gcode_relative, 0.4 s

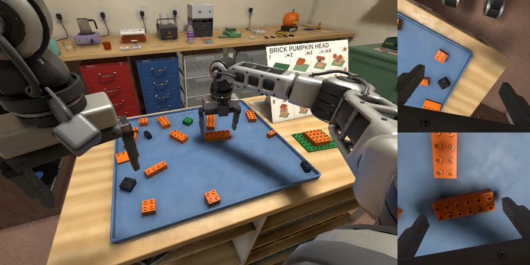R 505 -388 833, -1 1 -100, -38 -92 0, 108. L 342 -9 998, 0 0 -100, 0 100 0, 110. Base. Camera 112 -47 1223, 65 -43 -62, -55 -84 0

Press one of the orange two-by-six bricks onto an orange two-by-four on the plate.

T1 G91 G1 X0.1 Y0.1 Z-20.2
